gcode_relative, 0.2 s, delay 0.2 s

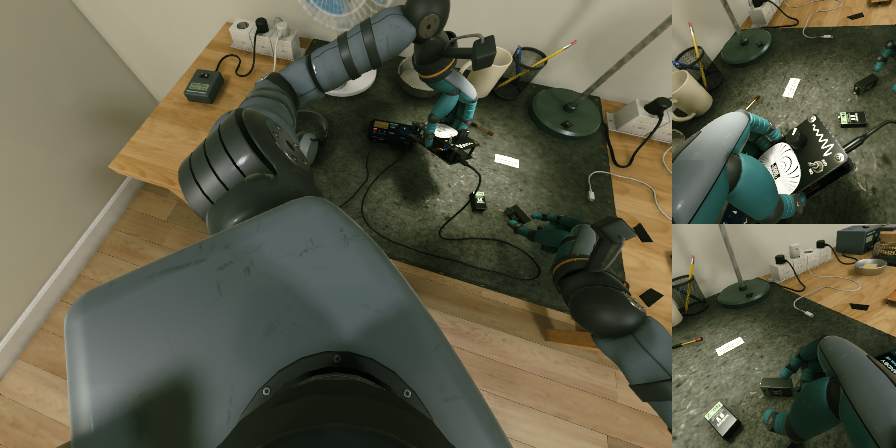R 506 25 54, 12 70 -71, 99 -16 1, 25, tips 15 20 125, 15 75 126, 7 44 75, -10 40 66, -22 39 59. L 436 253 103, -16 -31 -94, -99 8 14, 41, tips 15 -14 124, 21 -74 125, 4 -66 124, -12 -70 121, -27 -81 109. Camera 80 51 482, 16 32 -93, 89 -45 0

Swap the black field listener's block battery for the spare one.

T1 G91 G1 X-14.0 Y16.2 Z0.4 A0.0 B0.0 C-6.4 S24.3
T2 G91 G1 X0.2 Y0.3 Z-0.2 A0.0 B0.0 C0.0 S25.8
